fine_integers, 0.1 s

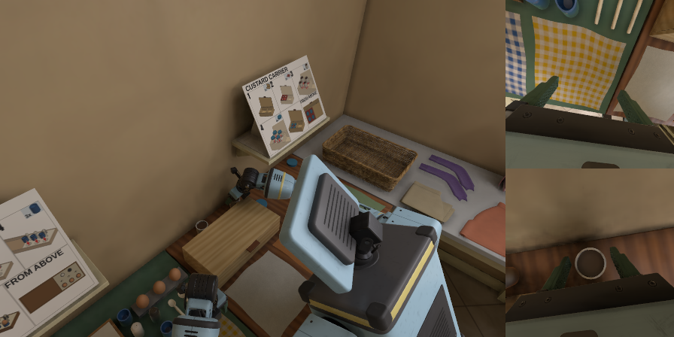R 787 -151 56, 49 2 -87, 5 -100 1, 73. L 401 342 149, 0 0 -100, 0 -100 0, 110. Base. Camera 15 581 1141, 51 -57 -65, -75 -67 0
78745,-15084,5603,-30343,-862,-7907,7285,40148,34249,14883,-31416,-3,0,11000,0,0,0

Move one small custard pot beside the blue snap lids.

78734,-15061,5611,-30342,-867,-7903,6685,40146,34249,14885,-31416,-2,-1,11000,16,-10,0
